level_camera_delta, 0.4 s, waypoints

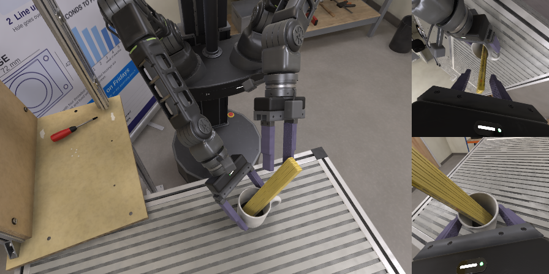R 94 632 210, 56 66 -51, -68 0 -74, 95. L 137 483 266, -1 70 -72, 82 42 39, 54. Camera 1581, -4 82 58, 100 5 0

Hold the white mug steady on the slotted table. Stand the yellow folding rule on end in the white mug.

R499499501500500500515 L520435528501500500500
